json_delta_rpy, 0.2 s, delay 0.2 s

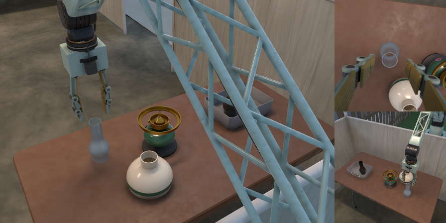R 946 13 964, 0 -1 -100, 0 -100 1, 74. Camera 69 253 1611, 68 -42 -60, -51 -86 1

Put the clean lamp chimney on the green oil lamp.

{"arm": {"position": {"x": -0.9, "y": 1.0, "z": -9.8}}}
